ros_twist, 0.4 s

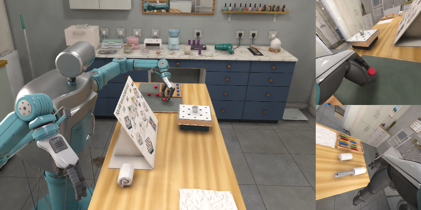R 465 -553 1072, 0 0 -100, 87 -50 0, 96, tips 15 -12 123, 21 106 124, 4 106 125. L 485 458 870, -19 -35 -92, -87 50 -1, 6, tips 15 -32 124, 16 -63 125, 6 -45 63. Base. Camera 836 -1047 1588, -23 87 -44, 97 26 1

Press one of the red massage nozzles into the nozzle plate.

right_twist: {linear: {x: 0.000, y: 0.000, z: 0.000}, angular: {x: 0.00, y: 0.00, z: 0.00}}
right_gripper: {position: 0.096}
right_thumb: {thumb_x: 0.000, thumb_y: 0.000, thumb_z: 0.000}
right_index: {index_x: 0.000, index_y: 0.000, index_z: 0.000}
right_middle: {middle_x: 0.000, middle_y: 0.000, middle_z: 0.000}
left_twist: {linear: {x: 0.002, y: 0.004, z: -0.013}, angular: {x: -0.60, y: 0.35, z: 0.00}}
left_gripper: {position: 0.000}
left_thumb: {thumb_x: 0.000, thumb_y: 0.000, thumb_z: 0.000}
left_index: {index_x: 0.000, index_y: 0.000, index_z: 0.000}
left_middle: {middle_x: 0.000, middle_y: 0.000, middle_z: 0.000}
cmd_vel: {linear: {x: 0.000, y: 0.000}, angular: {z: 0.000}}
